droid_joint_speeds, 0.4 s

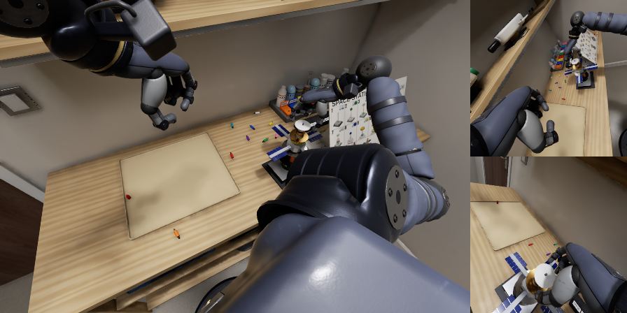R joints -42 41 78 107 89 -92 -27, 231 -580 264, 0 17 -99, 100 4 1, 42, tips 15 8 124, 15 86 125, 7 44 73, -10 40 65, -21 39 59. L joints 106 -1 -72 98 91 -72 30, 339 -201 477, 0 0 -100, -25 97 0, 10, tips 18 -29 106, 18 -65 108, 7 -43 74, -10 -40 66, -21 -40 59. Torso joints 809. Base. Head -51 51. Camera 98 -59 694, 40 -48 -78, -78 -63 0

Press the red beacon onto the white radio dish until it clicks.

[-0.02, 0.09, 0.13, 0.01, 0.07, -0.11, 0.10, 0.56, 0.000, 0.000, 0.000, 0.000, 0.000, 0.000, 0.000, 0.000, 0.002, 0.000, 0.000, 0.000, 0.000, 0.000, 0.000, 0.00, 0.00, 0.00, 0.00, 0.00, 0.00, 0.00, 0.89, 0.000, 0.000, 0.000, 0.000, 0.000, 0.000, 0.000, 0.000, 0.000, 0.000, 0.000, 0.000, 0.000, 0.000, 0.000, 0.000, 0.000, 0.000, 0.000, 0.00, 0.00]
